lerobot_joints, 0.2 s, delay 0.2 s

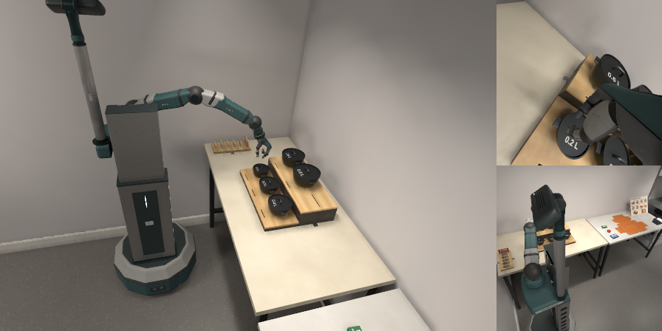R joints 103 66 53 39 -6, -88 -691 146, 0 27 -96, -13 -95 -27, 9, tips 16 30 124, 15 64 125, 7 43 70. Torso joints 753. Base. Camera -1552 -134 1151, 78 -26 -57, -27 -96 7
{"j1.pos": 103.0, "j2.pos": 66.1, "j3.pos": 53.5, "j4.pos": 38.7, "j5.pos": -6.1, "grip.pos": 9, "thumb_x.pos": 15.8, "thumb_y.pos": 29.8, "thumb_z.pos": 124.1, "index_x.pos": 15.2, "index_y.pos": 64.1, "index_z.pos": 125.0, "middle_x.pos": 6.8, "middle_y.pos": 43.4, "middle_z.pos": 70.0, "t1.pos": 753.3, "forward.pos": 0.0, "left.pos": 0.0, "turn_left.pos": 0.0}

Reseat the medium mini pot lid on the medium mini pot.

{"j1.pos": 102.4, "j2.pos": 66.7, "j3.pos": 50.9, "j4.pos": 42.6, "j5.pos": -4.7, "grip.pos": 8, "thumb_x.pos": 14.8, "thumb_y.pos": 30.6, "thumb_z.pos": 124.1, "index_x.pos": 15.2, "index_y.pos": 63.4, "index_z.pos": 124.8, "middle_x.pos": 6.2, "middle_y.pos": 43.2, "middle_z.pos": 73.8, "t1.pos": 753.3, "forward.pos": 0.0, "left.pos": 0.0, "turn_left.pos": 0.0}
